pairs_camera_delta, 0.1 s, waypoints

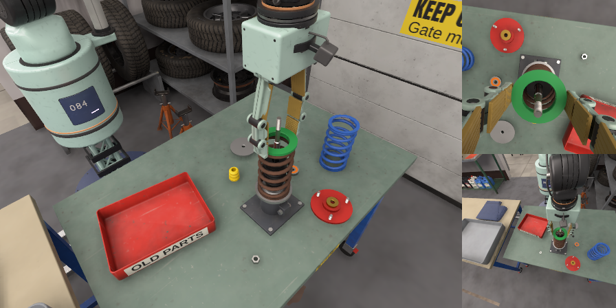R 99 -40 583, 6 70 71, -76 50 -42, 86. Camera 665, -6 -70 -71

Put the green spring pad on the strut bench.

position x=-3 y=-29 z=-29 rotation rx=+0.1 ry=+0.4 rz=+0.6 grip=-7
